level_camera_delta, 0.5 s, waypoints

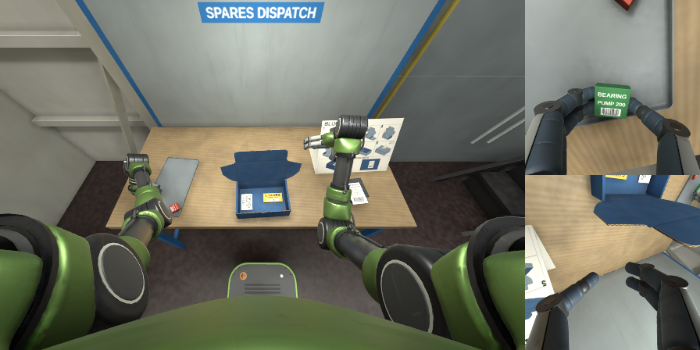R 212 580 510, -53 75 39, -85 -48 -23, 37, tips 0 -28 145, 12 26 146, -12 26 146. L -574 844 389, 0 100 0, -42 0 -91, 40, tips 0 28 145, 12 -30 146, -12 -29 147. Base. Head 0 58. Camera 1668, 0 85 53, 100 0 0

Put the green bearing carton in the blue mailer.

R500500500500500500501i500499500m500500500 L500439500500500500485t500479493i500517495m500519495 B500500500
